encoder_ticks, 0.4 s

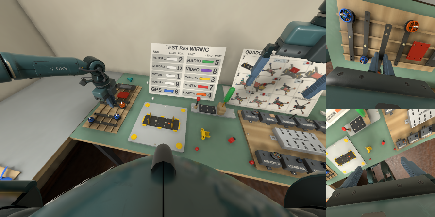R joints 146 65 -114 118 -58 104 -102, 330 -284 315, 0 -1 -100, -43 -90 1, 110. L joints 105 44 -122 88 -78 69 115, 513 267 67, 1 0 -100, 97 -25 1, 13. Torso joints 371. Base. Head 0 48. Camera 108 0 477, 67 0 -74, 0 -100 0
3709,2787,746,3396,1391,3226,882,110,3245,2544,658,3053,1159,2831,3356,13,371,0,0,2048,2049,2593

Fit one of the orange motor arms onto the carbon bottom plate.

3709,2786,746,3395,1391,3227,882,110,3275,2453,674,3202,1146,2821,3428,0,371,0,0,2048,2049,2593
